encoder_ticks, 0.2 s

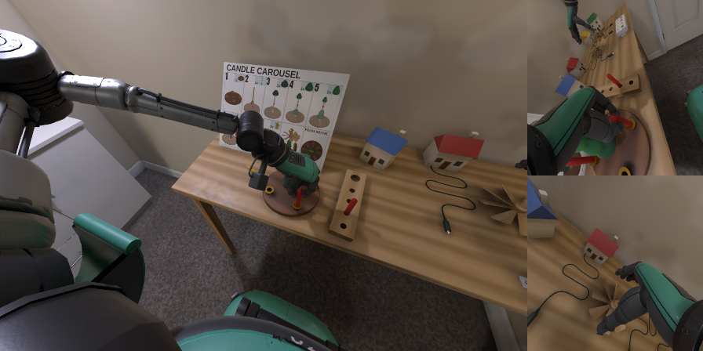R joints 101 75 -95 91 78 -52 20, 583 -419 132, 0 -1 -100, 100 1 0, 96, tips 15 -12 123, 21 106 124, 4 107 125, -13 107 122, -28 104 102. L joints 119 54 -125 125 91 -30 -4, 408 65 84, 3 -2 -100, -34 94 -3, 2, tips 17 -34 124, 17 -57 125, 7 -45 63, -10 -43 56, -22 -42 51. Torso joints 227. Base. Head 23 42. Camera 138 32 473, 58 29 -76, 38 -92 -6
3192,2901,963,3084,2938,1461,2279,96,15,-12,123,21,106,124,4,107,125,-13,107,122,-28,104,102,3402,2663,628,3473,3087,1706,2003,2,17,-34,124,17,-57,125,7,-45,63,-10,-43,56,-22,-42,51,227,0,0,2048,2308,2529

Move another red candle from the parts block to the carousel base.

3192,2900,963,3082,2938,1461,2278,96,15,-12,123,21,106,124,4,106,125,-13,107,122,-28,104,102,3395,2661,626,3469,3080,1712,2004,0,19,-49,119,19,-42,120,7,-44,63,-10,-43,56,-21,-41,52,227,0,0,2048,2308,2529
